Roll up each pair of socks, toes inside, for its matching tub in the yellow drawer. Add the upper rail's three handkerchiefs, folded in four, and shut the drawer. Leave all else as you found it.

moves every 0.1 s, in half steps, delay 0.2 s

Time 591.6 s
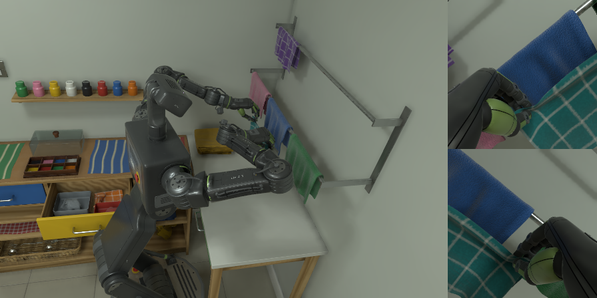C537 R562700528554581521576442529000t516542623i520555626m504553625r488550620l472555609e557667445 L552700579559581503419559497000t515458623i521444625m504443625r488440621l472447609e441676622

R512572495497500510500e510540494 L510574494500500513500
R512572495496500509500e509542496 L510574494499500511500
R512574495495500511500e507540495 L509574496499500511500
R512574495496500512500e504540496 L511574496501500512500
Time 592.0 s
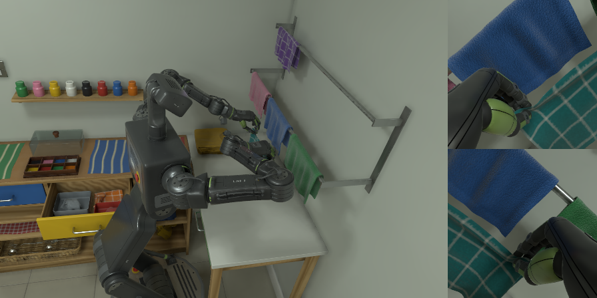C537 R564717527548586518580449531000t516542623i520555626m504553625r488550620l472555609e559676445 L554717578550586502414550496000t515458623i521444625m504443625r488440621l472447609e447679622

R511574496497500510500e504538496 L511572496501500512500
R511572496497500510500e504538497 L512572495499500511500
R512572495496500509500e503548495 L511574496499500511500
R513572495496500509500 L511572496500500509500
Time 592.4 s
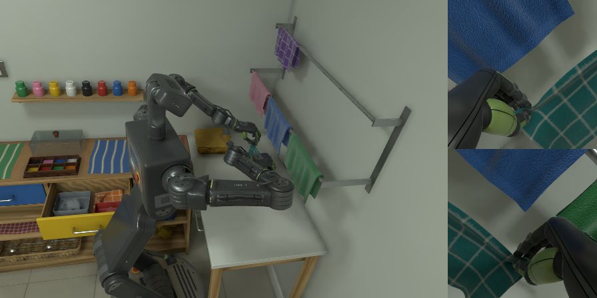C537 R567734526541590515584456532000t516542623i520555626m504553625r488550620l472555609e561685444 L557734578543590502410543496000t515458623i521444625m504443625r488440621l472447609e453685622

R511570496497500510500 L509570496500500509500
R509556496498500508500 L508556497501500507500
R506544496 L505544498500500504500
R504532497498500504500 L504532497501500503500
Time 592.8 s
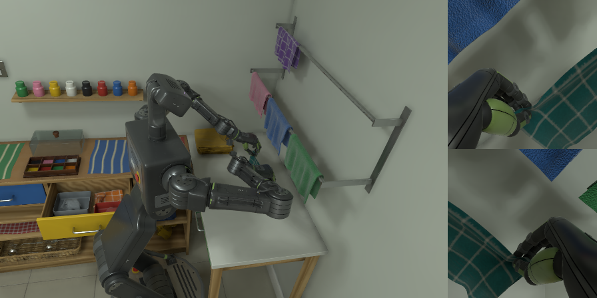C537 R570750526534593513587464533000t516542623i520555626m504553625r488550620l472555609e561695443 L559750577536593501407536496000t515458623i521444625m504443625r488440621l472447609e459692620

R501516498 L503516499
L500502500500500500500
hold
hold
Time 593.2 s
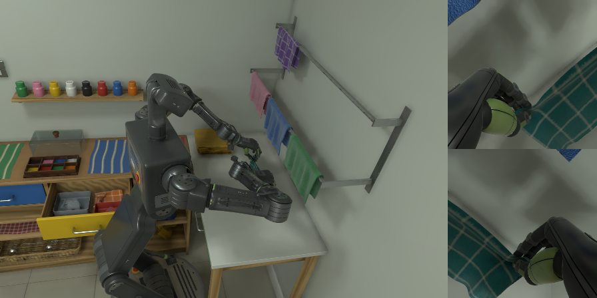C537 R570756525532594512588466534000t516542623i520555626m504553625r488550620l472555609e561699442 L560756577534594502406534496000t515458623i521444625m504443625r488440621l472447609e462696619

hold
hold
R501498498
L500498500
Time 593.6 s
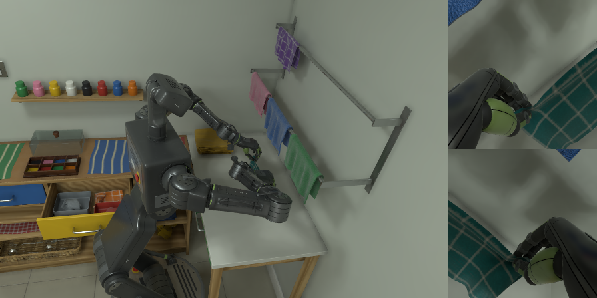C537 R570756525532594512588466534000t516542623i520555626m504553625r488550620l472555609e561699442 L560756577534594501406534496000t515458623i521444625m504443625r488440621l472447609e462696619

R500496500
hold
hold
hold
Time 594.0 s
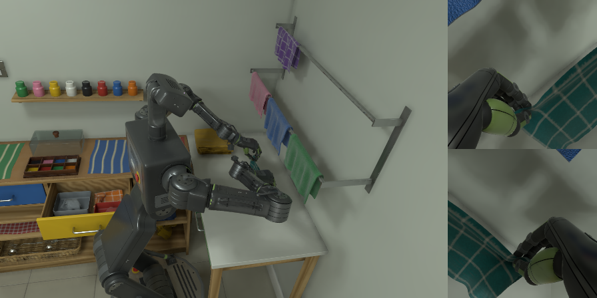C537 R571756526532594512588466534000t516542623i520555626m504553625r488550620l472555609e561699442 L561756577534594501406534496000t515458623i521444625m504443625r488440621l472447609e462696619

hold
hold
hold
R495508497501502498500 L494504499500498500500
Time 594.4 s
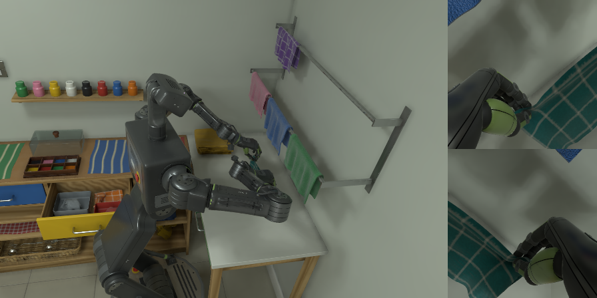C537 R571756526532594512588466534000t516542623i520555626m504553625r488550620l472555609e561699442 L561756578534594501406534496000t515458623i521444625m504443625r488440621l472447609e462696619

R488520496501504498500e499512515 L488514496500496500500
R481530497502504496500e499520520 L480524495501496498500e493522501
R472536497503504495500e497528519 L474530494500496496500e488526505
R465536494503502495500e496534518 L466534492501498494500e482528505
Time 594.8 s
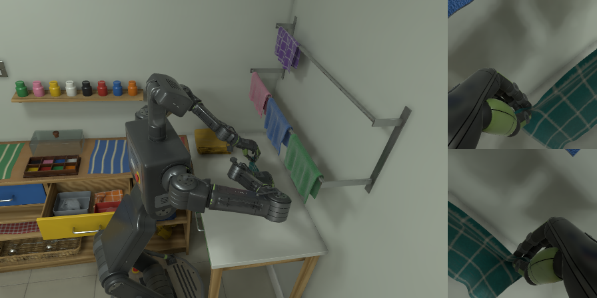C537 R569759525533594512588465532000t516542623i520555626m504553625r488550620l472555609e561700444 L559758577534594502406535495000t515458623i521444625m504443625r488440621l472447609e462697619

R462532492503500495500e496532518 L462532492501500494500e474534503
R462530490503500495500e494532517 L460532491501500494500e471536504
R461532489503500495500e493532519 L460532491501500494500
R462534490503500495500 L462534490501500494500
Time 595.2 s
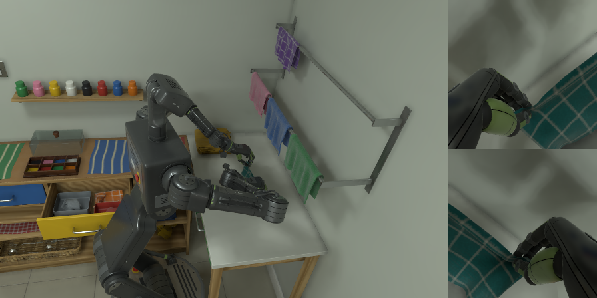C537 R562767524537592513587461530000t516542623i520555626m504553625r488550620l472555609e560707448 L552766576539592503408539494000t515458623i521444625m504443625r488440621l472447609e457703620

R463534493502500492500 L464534491499500493500
R464536491502500492500 L462534490500500491500
R464534491504500493500 L462534492502500492500
R462534490504500493500 L462536492502500492500
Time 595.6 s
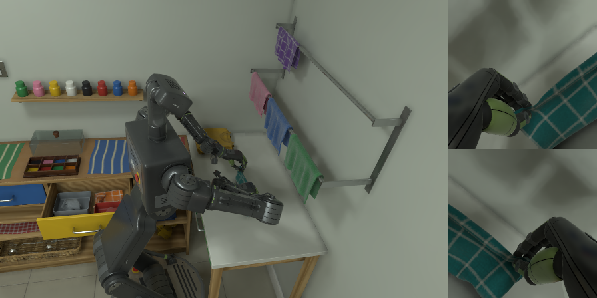C537 R554774523542590514585456530000t516542623i520555626m504553625r488550620l472555609e558714452 L544773574544590503410544493000t515458623i521444625m504443625r488440621l472447609e451711621

R462534492502500492500 L462534490500500491500
R462534492503500490500 L461532489500500491500e474526494
R460532491504500491500e471554508 L460532491500500491500e476522495
R459530488504500491500e466564497 L460532491501500489500
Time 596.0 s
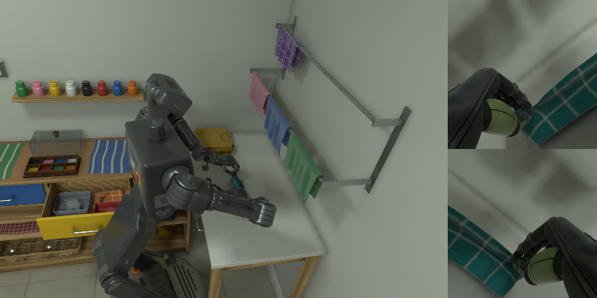C537 R547782522547587516582450529000t516542623i520555626m504553625r488550620l472555609e554724456 L537781573550587503413550494000t515458623i521444625m504443625r488440621l472447609e444719620

R459530488503500490500e462566492 L458530490503500490500
R458528490504500488500e453572479 L456526489501500489500
R456524489505500489500e444576468 L456524489501500489500
R460520487503502490500e445568466 L456520489501500489500
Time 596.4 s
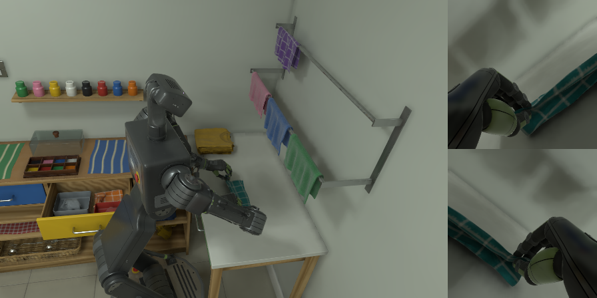C537 R538789520553583519578444527000t516542623i520555626m504553625r488550620l472555609e547737456 L528788571556583504417556494000t515458623i521444625m504443625r488440621l472447609e438724618

R463516488503500490500e451554473 L461516489501500489500
R470512492504500493500e461536480 L470510492502500492500
R479508494503500495500e472524488 L480506495501500494500
Re487512496 L488502496
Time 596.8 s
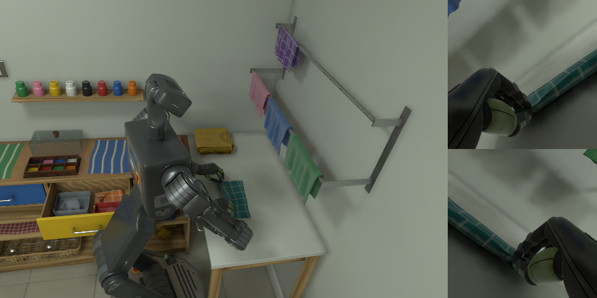C537 R530793518559578520574437526000t516542623i520555626m504553625r488550620l472555609e536751450 L519792570563578504422563494000t515458623i521444625m504443625r488440621l472447609e432728617

R497500496
hold
L501498498
hold
hold
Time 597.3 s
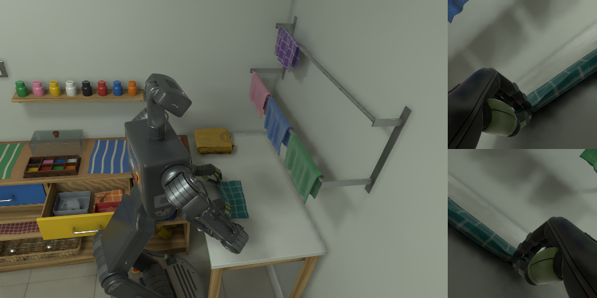C537 R528794518561577521572436525000t516542623i520555626m504553625r488550620l472555609e532754449 L517793569564577505424564494000t515458623i521444625m504443625r488440621l472447609e431729616

hold
L502498496
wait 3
Rt501515494i500488495m500496498r500501501 Lt501496499i500505498r500501500l500499501
R498498499t500507497i500493497m500499499r500503501l500502500e495504493 Lt500499500i500503499m500501499l500497501
R496496498t499494501i500503499m500506500r500509501l500507501e490508488 L496496498t500507501i500496500m500497500r500498500l500493500
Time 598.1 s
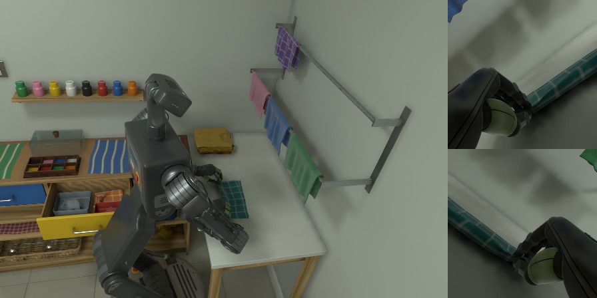C537 R528794518561577521573436525000t516542623i520555626m504553625r488550620l472555609e532754449 L518793569564577505424564494000t515458623i521444625m504443625r488440621l472447609e431729616

Rt499490501i500505499m500508500r500510501l500507501e488508488 Lt500509501i500495500l500493500
R496494496t499485502i500510500m500512501r500512501l500508500 L493494496t500513501i500490500m500492500r500494500l500491500
R489494495t500490501m500508501l500506500e487508489 L490492497t500509501m500494500l500492500
R479488488t500493500i500507500m500506500r500506500l500507500e482514482 L479486496501502503500t500507500i500493500m500494500r500494500l500492500
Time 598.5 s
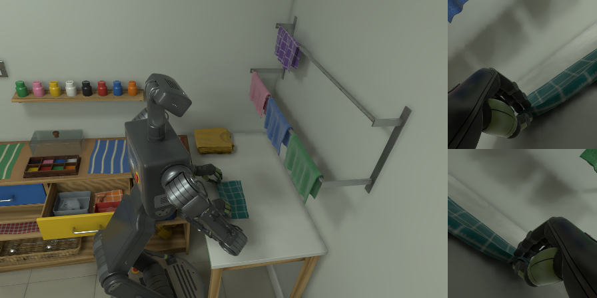C537 R528793518561577521573436525005t515538623i521557625m504558625r488558621l472561609e531756447 L518792569564577505424564494007t515463624i521442625m504441625r488439621l472441609e431729616

R468480480502498501500t500497500i500503500e477516475 L467476495500502504500
R473476473502494501500t500497500i500502500m500502500r500502500e482512464 L474470494501504512500t500504500i500496500m500496500r500495500l500495500
R492478471500490500500e494500450 L498468495501506521500
R509482473500488500500i500501500m500501500r500502500l500501500e503488444 L519468494500510527500t500504500i500497500m500497500r500497500l500496500
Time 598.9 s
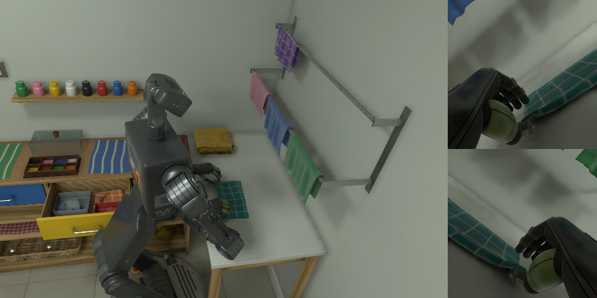C537 R523791516560577521573436526025t515527624i521567625m504567625r488567622l472569609e527758443 L513790569563578504422563495025t515473624i521433625m504433625r488433621l473431609e427726617

R515484474499488502500i500501500m500501500e511480447 L524470492499512529500m500498500
R514486476499486502500t500499500i500501500m500501500l500501500e513478451 L524474492499512529500t500503500i500497500m500497500r500497500l500497500
R512488477499486502500l500501500e513476451 L522478491499512529500
R512486477500486500500i500501500m500501500l500501500e513472451 L523480489502514528500t500503500i500497500m500497500r500497500l500497500
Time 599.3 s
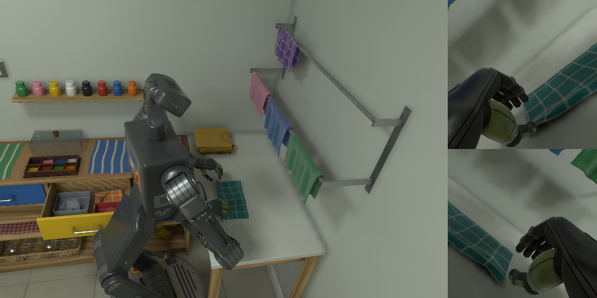C537 R523787510558578526571437532028t515525624i521568625m504568625r488569622l472570609e527756432 L514784568548588501412548501033t515477624i521429625m504430625r488429621l473427609e428718621

R512484475502486501500e519466453 L523482489503516526500
R512486475501486503500e521460457 L524488487502520523500t500504500i500497500m500497500r500497500l500497500
R512488477499486502500 L523494485502522519500
R512488479500486500500 L521496486503526517500t500503500i500497500m500496500r500497500l500497500
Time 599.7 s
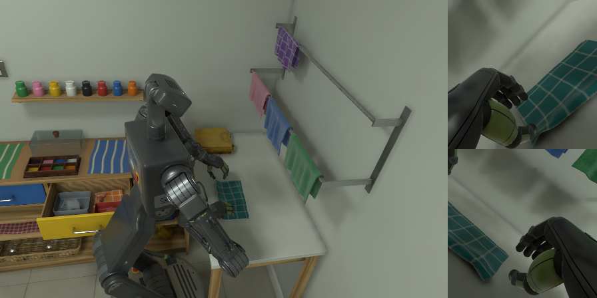C537 R526784506554578532568438539029t515525624i521569625m504569625r488569622l472571609e531750421 L519780566528596498405528511039t515480624i521426625m504426625r488426621l473423609e437710623

R510490480500488500500 L519498485504528515500
R508490484500490500500 L519496485504528511500t500503500i500497500m500497500r500497500l500497500
R507492486500490500500 L516496486504528509500
R507492486501490498500 L514496485504528509500t500503500i500497500m500498500r500497500l500497500
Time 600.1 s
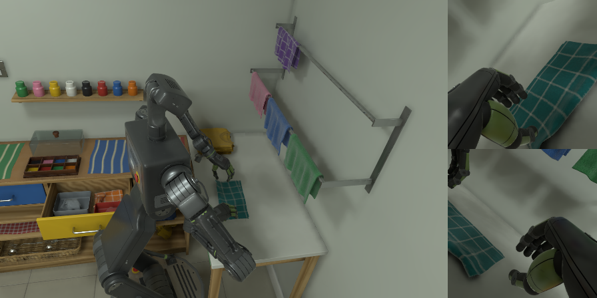C537 R529782501550579536564438546030t515525624i521569625m504569625r488569622l472571609e534742413 L523780563514599496406515530046t515483624i521423625m504422625r488423621l473420609e448701623

R507492486501490498500 L514498485503530508500
R506492487500490500500 L514498485504530506500t501503500i500497500m500497500r500497500l500498500
R506492487500490500500 L514496485504530504500
R505494489500492500500 L509496487503522504500i500499500
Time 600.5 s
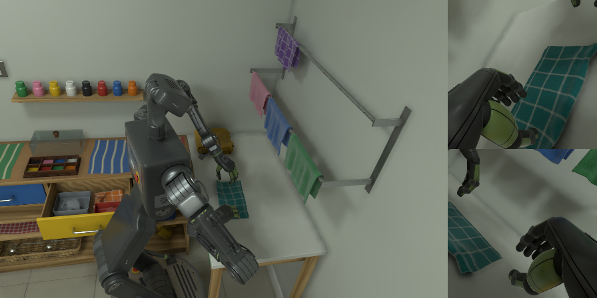C537 R531781499547578540560438551030t515525624i521569625m504569625r488569622l472571609e535735407 L527780559507600496414508551051t514486624i521420625m504420625r488419621l473417609e461690620

L504498493e520488487
R498496499 L498498499500502500500e496512503
Le487522509
Le483524512
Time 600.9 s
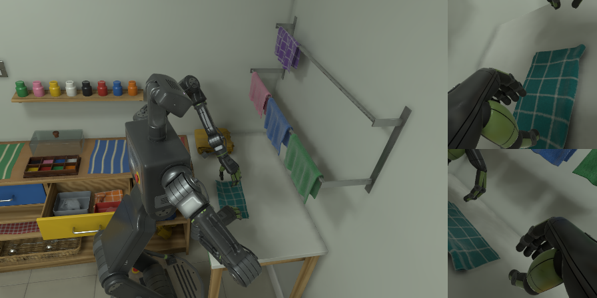C537 R532780497545579543557438554030t515525624i521569625m504569625r488569622l472571609e536731403 L529780557503600497423504564055t515488624i521418625m504418625r488417621l473416609e471682614

L498500499e479528514
Le478536513
Le476540513
Re500502500 Le474542512
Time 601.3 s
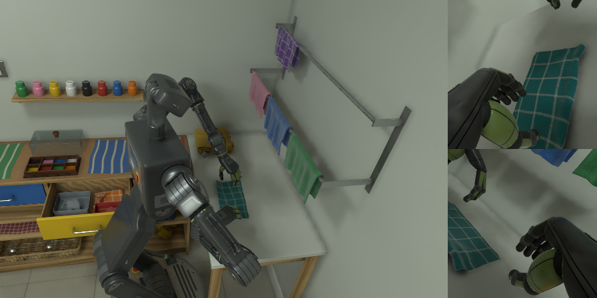C537 R532779497545579543557438554030t515525624i521569625m504569625r488569622l472571609e536730403 L529780557504600497423505564055t515488624i521418625m504418625r488417621l473416609e467687617

Le472542511
Le471550508
Le472548506
Le474550503
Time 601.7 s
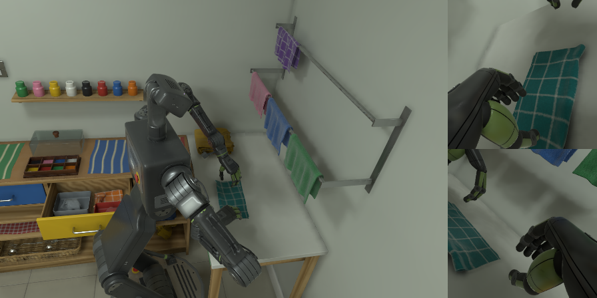C537 R532779497545579543557438554030t515525624i521569625m504569625r488569622l472571609e536730402 L529780557503600497423504564055t515488624i521418625m504418625r488417621l473416609e461696620

R499496497 L499498497500504500500t500501500i500499500m500499500r500499500l500498500e482540500
R504494491501494498500 L504500491502516501500e510516494
R509492487501490498500 L512498486502526501500t500503500i500497500m500498500r500497500l500498500
R512492484500488500500 L514500480501530503500r500498500
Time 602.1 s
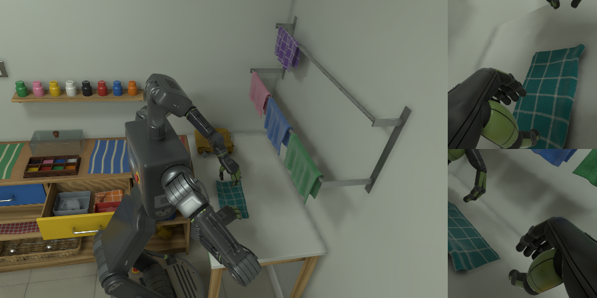C537 R532779497545579543557438554030t515525624i521569625m504569625r488569622l472571609e536730402 L529780557503600497424504565056t515488624i521418625m504418625r488417621l473415609e456706620

R511492483500488500500 L512504479502530501500t500503500i500497500m500497500r500497500l500498500
R509492482500488500500 L510506480502532501500
R508492484500488500500 L509508482502532501500t500502500i500498500m500497500r500498500l500498500
R508490484500488500500 L509510482502530501500
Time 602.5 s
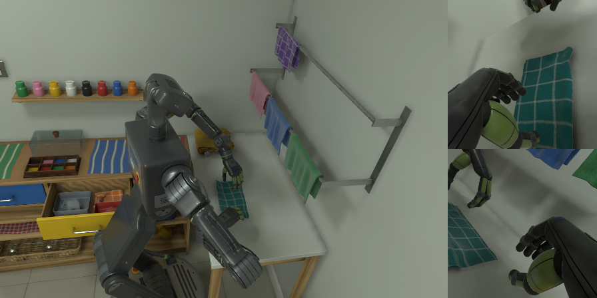C537 R534778494541578546552438558030t515525624i521569625m504569625r488569622l472571609e535723396 L532781553501600498439502580061t515491624i521415625m504416625r488415621l473413609e463706618

R510490485500488500500 L507512481500530500500t500502500i500498500m500498500r500498500l500498500
R511492483500488500500 L506514483500532500500t500502500
R510492485500490500500 L506516483501530498500t500502500i500498500m500498500r500498500l500498499
R507492486500490500500 L506514483501528498500
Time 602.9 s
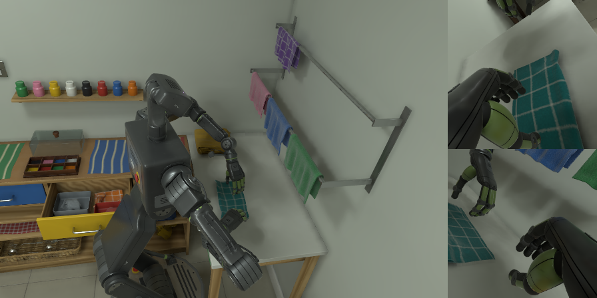C537 R536776490537578550547438563030t515525624i521569625m504569625r488569622l472571609e532715390 L534783549500600498460501592065t515493624i521413625m504413625r488412621l473410609e470710614

R506494487500492500500 L503512486500524500500t500502500
R504496491500494500500 L503508490500518500500t500501500r500499500e521506486
R503496495500496500500 L501506494500510500500
hold
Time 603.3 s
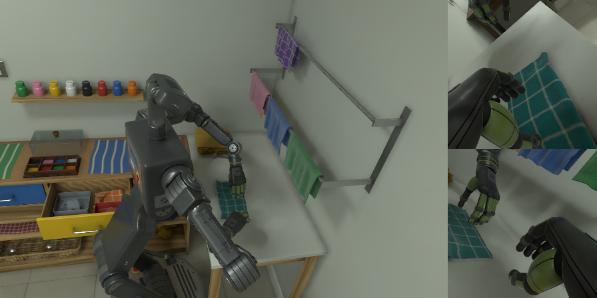C537 R539775487533579552542438566030t515525624i521569625m504569625r488570622l472571609e529709386 L535786546500600499480501598069t515495624i521411625m504411625r488411621l474412609e475714609

L497498501501502498500
hold
L497498501500500500500
hold
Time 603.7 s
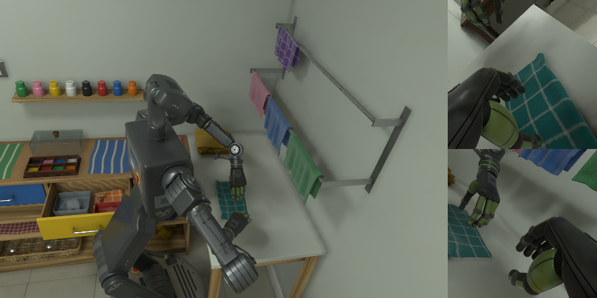C537 R539775486532579553541438567030t515525624i521569625m504569625r488570622l472571609e528708385 L536787545500600499485501599069t515495624i521411625m504411625r488410621l474412609e477714608

L497498501
R496498503 L496498503
L496500504
hold
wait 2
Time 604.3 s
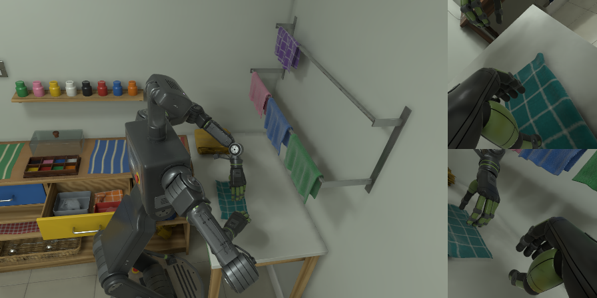C537 R539775486532579553541438567030t515525624i521569625m504569625r488570622l472571609e529708385 L535788545500600499485501599070t515495624i521411625m504411625r488410621l474412609e477714608

L499510502501496498500
L499524502501494498500
L497530501500494500500
L498528499500494500500
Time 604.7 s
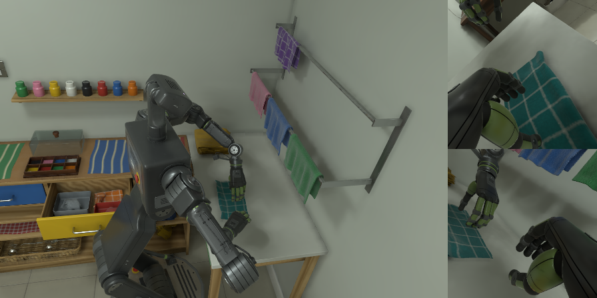C537 R539775486532579553541438567030t515525624i521569625m504569625r488570622l472571609e529708385 L536789545500600499484501599070t515495624i521411625m504411625r488410621l474412609e476715608

L500516500
hold
hold
hold
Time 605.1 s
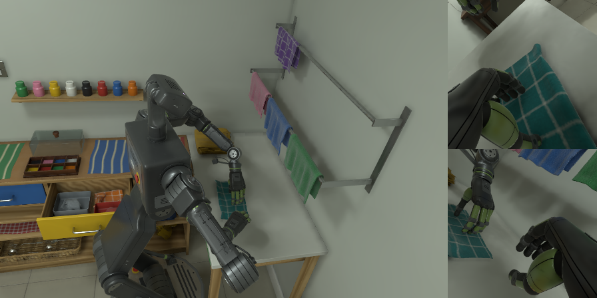C537 R539775486532579553541438567030t515525624i521569625m504569625r488570622l472571609e529708385 L536794545500600499480501598070t515495624i521411625m504411625r488410621l474412609e476718607

hold
L497498501
L497502501
L497506501
L497506501
L497506501
L498506499
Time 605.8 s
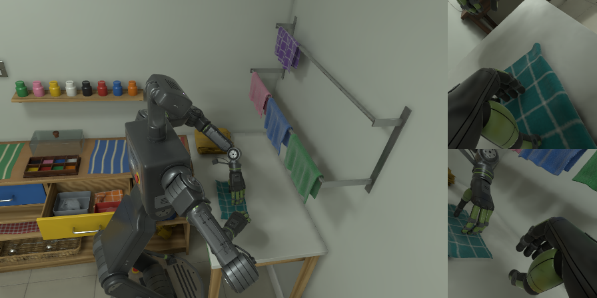C537 R539775486532579553541438567030t515525624i521569625m504569625r488570622l472571609e529708385 L536795545500600499480501598070t515495624i521411625m504411625r488410621l474412609e476719607

L498506499
L497508501
Li500499500
Lm500498501
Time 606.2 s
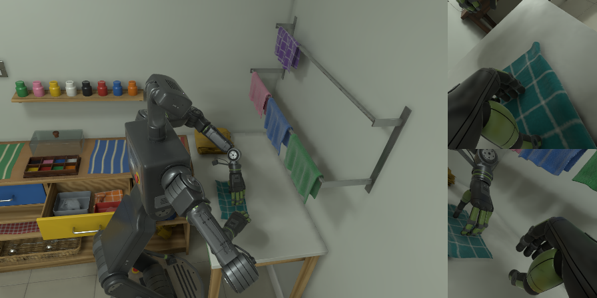C537 R539775486532579553541438567030t515525624i521569625m504569625r488570622l472571609e529708385 L536796545500600499480501598070t515496624i521411625m504412625r488410621l474412609e476719607

hold
L495506502
Lm500498501
L495506502502500501500
Lt499498501m500497501
hold
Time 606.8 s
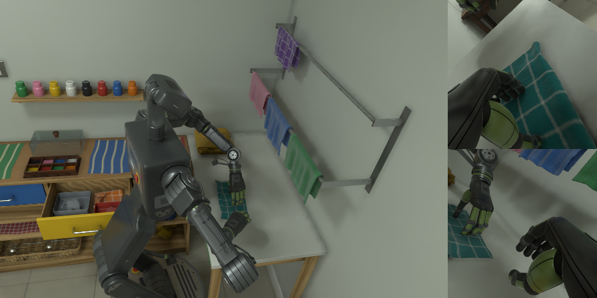C537 R539775486532579553541438567030t515525624i521569625m504569625r488570622l472571609e529708385 L536796545501600499480501598070t515496624i521411625m504411625r488410621l474412609e476719607

hold
Lt499496500i500506500m500504501r500505500l499502500
Lt500497499m500505500l499502500
L497506501i500505500r500505500l499501499
L496504503t500496500i500505500m500505500r500505500l499498499
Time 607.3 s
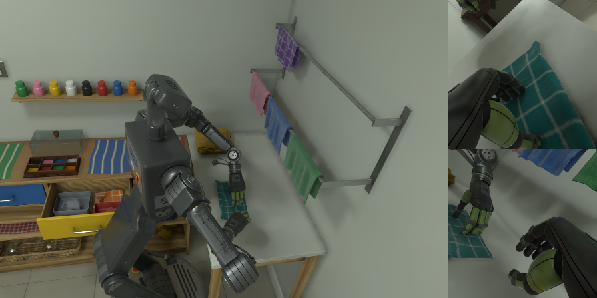C537 R539775486532579553541438567030t515525624i521569625m504569625r488570622l472571609e529708385 L536796545501600500480501598069t515495625i521412625m504411625r488411621l474413610e476719607

Lt500494500i500505500m500505500r500505500l499497498
L494506504i500505500m500505500r500505500l499497498
Lt500495500i500505500m500505500r500505500l499492498
Lt500495500i500505500m500505500r500505500
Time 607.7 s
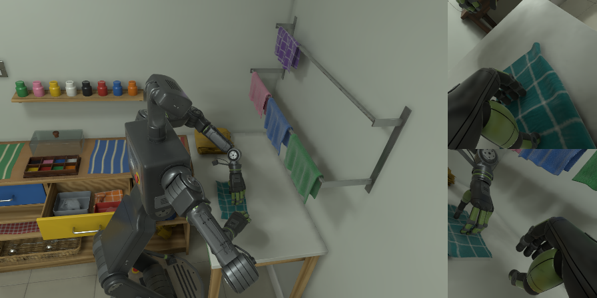C537 R539775486532579553541438567030t515525624i521569625m504569625r488570622l472571609e529708385 L536796545501600499480501598060t515492624i521419625m504416625r488418621l474418611e476719607

Lt500495500i500505500m500505500r500505500
L496504503t500495500i500505500m500505500r500505500
Lt500495500i500505500m500505500r500505500
L496506503t500495500i500505500m500505500r500505500
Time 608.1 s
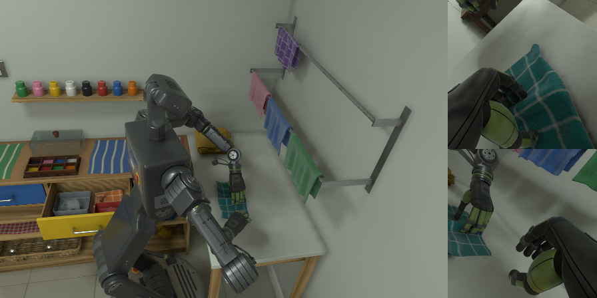C537 R539775486532579553541438567030t515525624i521569625m504569625r488570622l472571609e529708385 L536796545501600499480501598051t515488624i521423625m504421625r488424621l473410609e476719607

Li500505500m500504500r500505500
Lt500501500i500505500m500505500r500505500
L494504504i500505500m500504500r500505500
Li500505500m500504500r500505500
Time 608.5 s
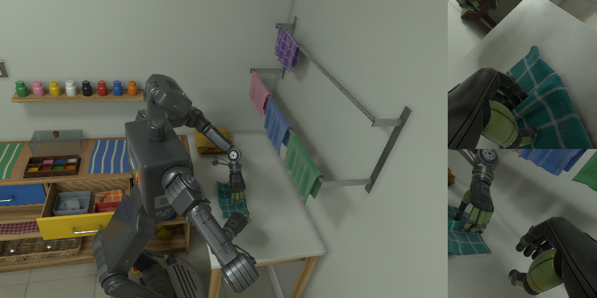C537 R539775486532579553541438567030t515525624i521569625m504569625r488570622l472571609e529708385 L536796545500600499480501598041t514483624i521427625m504427625r488431621l473410609e476719607

L496506504i500505500m500505500r500505500
Li500505500r500505500
Li500505500m500505500r500505500
Li500505500m500505500r500505500
